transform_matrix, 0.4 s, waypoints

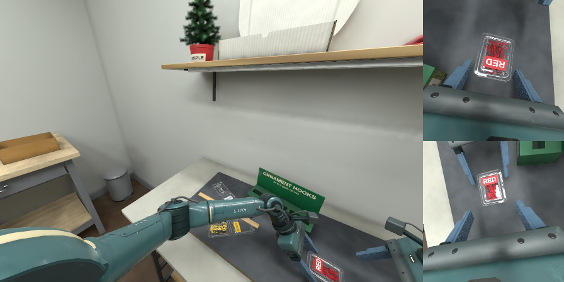R 449 -230 101, 9 49 -87, 98 -18 0, 82. L 466 -131 29, -13 -70 -71, -98 18 0, 80. Base. Camera 112 40 548, 82 40 -41, 44 -90 0
right matrix: 0.152 0.984 0.090 0.449 0.856 -0.176 0.486 -0.230 0.495 0.003 -0.869 0.101; gripper: 0.082
left matrix: -0.129 -0.983 -0.130 0.466 -0.693 0.183 -0.697 -0.131 0.709 0.000 -0.705 0.029; gripper: 0.080
base: 0.000 0.000 0.000

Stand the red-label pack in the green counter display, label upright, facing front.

right matrix: 0.152 0.984 0.090 0.449 0.856 -0.177 0.486 -0.230 0.495 0.003 -0.869 0.101
left matrix: -0.129 -0.983 -0.130 0.467 -0.693 0.183 -0.697 -0.132 0.709 0.000 -0.705 0.030; gripper: 0.065
